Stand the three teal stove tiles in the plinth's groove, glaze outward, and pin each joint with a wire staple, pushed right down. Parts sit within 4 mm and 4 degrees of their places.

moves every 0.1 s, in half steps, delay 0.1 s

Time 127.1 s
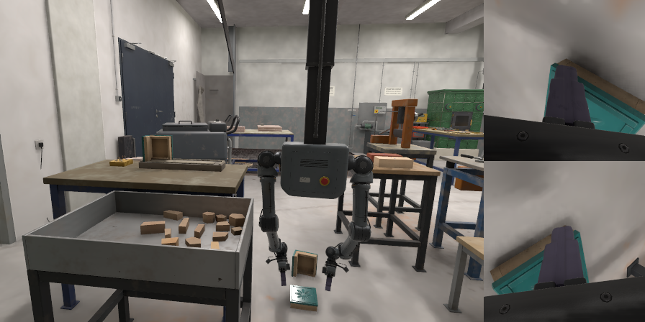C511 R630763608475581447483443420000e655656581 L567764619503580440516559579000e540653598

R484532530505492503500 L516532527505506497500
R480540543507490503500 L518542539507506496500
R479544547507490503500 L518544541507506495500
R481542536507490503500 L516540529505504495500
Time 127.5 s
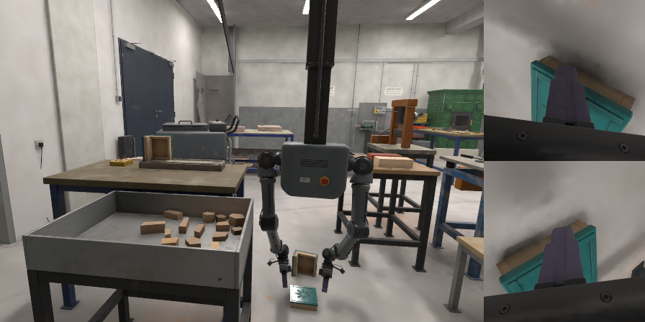C511 R626770615477583449489445417000e656657590 L570771625503582443520555581000e540656606

R484538522505494503500 L511536516504504497500
R489536508502496502500 L507532503
R494534501 L504532497502500500500
R496534503502500500500 L506532499
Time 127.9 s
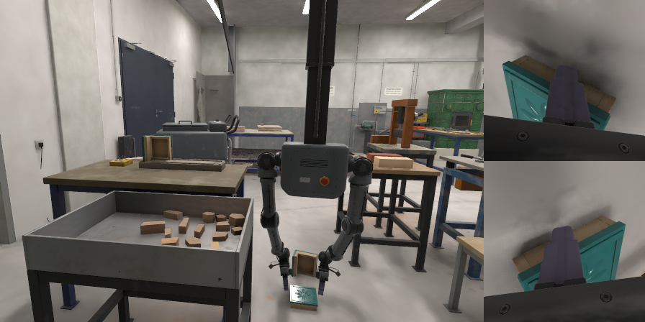C511 R623779619478583450493447415000e655658604 L573779628504583445523553582000e542657618

R497530505 L505528503
R495518505 L507516505
R491504504 L511504502
R489500498 L511500494
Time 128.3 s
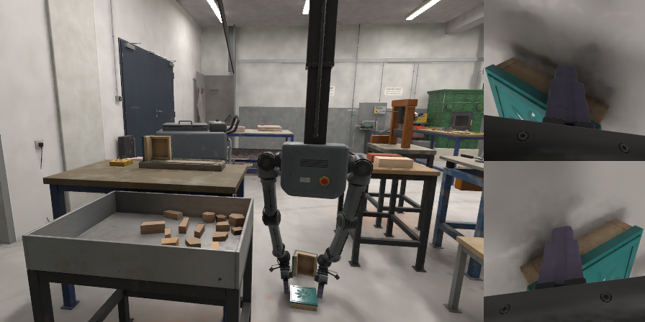C511 R622784620477584450493448415000e652656616 L574784629504584445523552582000e546657627

R489500494 L510500490
R491500498 L509500494
R493500504 L507500503
R493500505 L509500504
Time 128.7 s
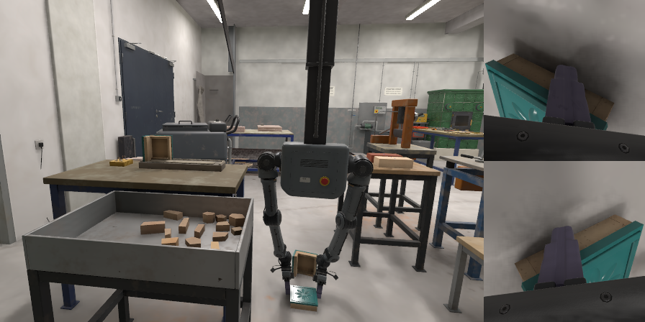C511 R620784620478584450493448415000e651656617 L576784627504584445523553582000e547657627

R489500506 L511500502
hold
hold
R489498504504500501500 L511496502504500497500
